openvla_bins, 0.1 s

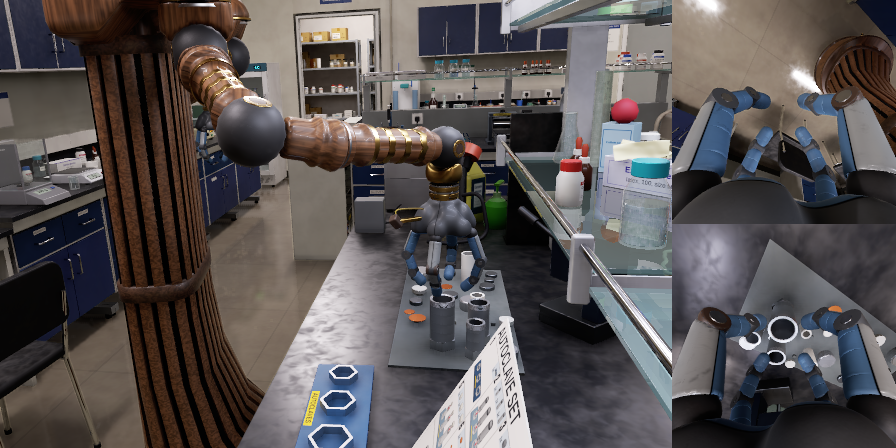R 227 119 1179, 4 96 27, 43 -26 86, 73, tips 0 -46 179, 46 0 179, 0 47 179, -46 0 179. L -468 -260 2162, 4 96 28, 92 7 -38, 60, tips 0 40 179, 39 0 178, 0 -39 178, -39 0 178. Base. Camera 606, -4 -96 -27

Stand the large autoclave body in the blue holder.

128 136 130 128 128 128 95 128 128 128 128 128 128 128 128 128 128 128 128 128 128 128 128 128 128 78 128 128 128 128 128 128 128 128 128 128 128 128 128 128 128
